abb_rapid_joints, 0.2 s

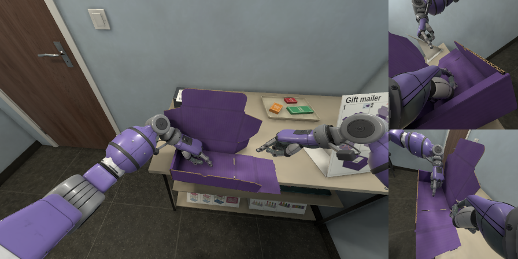R joints 49 60 -31 102 88 -63 -24, 459 -243 925, -11 13 -99, 67 75 2, 0, tips 32 78 94, 28 106 124, 6 40 64, -10 38 59. L joints 57 20 -38 74 77 -74 -69, 488 34 819, 0 -15 -99, 3 99 -15, 0, tips 33 -78 94, 29 -113 120, 5 -40 64, -10 -37 59. Torso joints 468. Base. Camera 148 7 1358, 70 6 -72, 9 -100 0
T_ROB_R: MoveAbsJ [49.1,60.4,-31.1,102.1,88.2,-63.5,-24.1], vmax, fine, tool0;
T_ROB_R: g_MoveTo 0.0;
T_ROB_R: Set_thumb [32.3,78.2,94.5];
T_ROB_R: Set_index [28.2,106.2,124.0];
T_ROB_R: Set_middle [5.7,40.2,64.1];
T_ROB_R: Set_ring [-9.9,38.0,58.8];
T_ROB_L: MoveAbsJ [56.7,20.1,-38.2,73.7,77.1,-74.2,-69.1], vmax, fine, tool0;
T_ROB_L: g_MoveTo 0.0;
T_ROB_L: Set_thumb [32.8,-77.6,94.5];
T_ROB_L: Set_index [29.3,-112.7,119.9];
T_ROB_L: Set_middle [5.2,-40.0,63.8];
T_ROB_L: Set_ring [-9.7,-37.5,58.8];
Set_torso [468.1];
Set_base [0.0,0.0,0.0];

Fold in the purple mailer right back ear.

T_ROB_R: MoveAbsJ [56.8,53.3,-33.8,90.6,85.3,-67.7,-26.7], vmax, fine, tool0;
T_ROB_R: Set_thumb [32.4,78.4,94.1];
T_ROB_R: Set_index [28.5,110.0,121.5];
T_ROB_R: Set_middle [5.8,40.2,64.0];
T_ROB_R: Set_ring [-9.9,37.4,59.0];
T_ROB_L: MoveAbsJ [56.7,20.1,-38.8,73.8,75.9,-74.1,-68.4], vmax, fine, tool0;
T_ROB_L: Set_thumb [32.7,-77.8,94.7];
T_ROB_L: Set_index [29.1,-108.8,122.0];
T_ROB_L: Set_middle [5.2,-40.6,64.3];
T_ROB_L: Set_ring [-9.6,-37.5,58.7];
Set_base [-0.1,0.0,0.0];
